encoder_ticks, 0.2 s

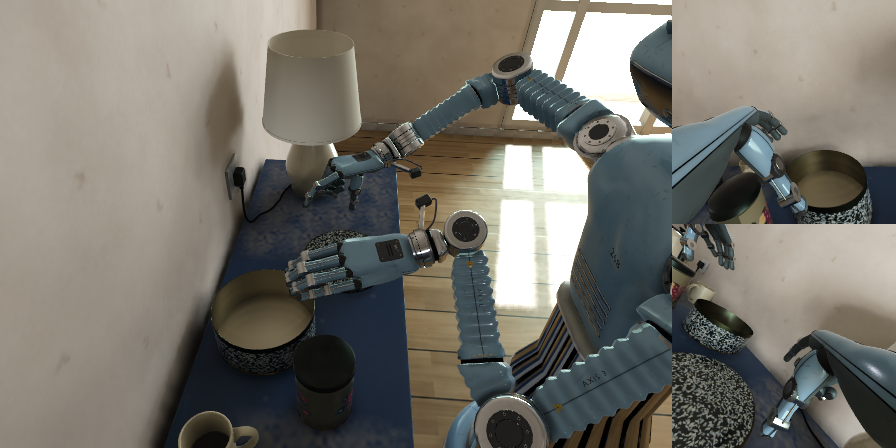R joints 54 89 -72 99 44 10 44, 601 -281 113, 30 21 -93, 81 47 36, 73, tips 16 23 126, 16 155 128, 7 69 81, -9 63 71, -21 60 62. L joints 50 26 -43 123 -15 -102 86, 587 39 202, 47 -24 -85, -83 -45 -34, 108, tips 16 -23 126, 25 -155 127, 7 -155 127, -11 -156 122, -28 -155 103. Torso joints 348. Camera 543 591 776, 4 -77 -64, -100 -7 2
2657,3056,1233,3175,2548,2165,2554,73,16,23,126,16,155,128,7,69,81,-9,63,71,-21,60,62,2622,2348,1559,3447,1872,886,3030,108,16,-23,126,25,-155,127,7,-155,127,-11,-156,122,-28,-155,103,348

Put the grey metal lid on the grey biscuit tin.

2663,3053,1211,3146,2536,2198,2566,73,16,23,126,16,155,128,7,69,80,-9,63,71,-20,60,62,2675,2266,1470,3371,1831,814,2994,108,16,-23,126,25,-155,127,7,-155,127,-11,-156,122,-28,-155,103,349
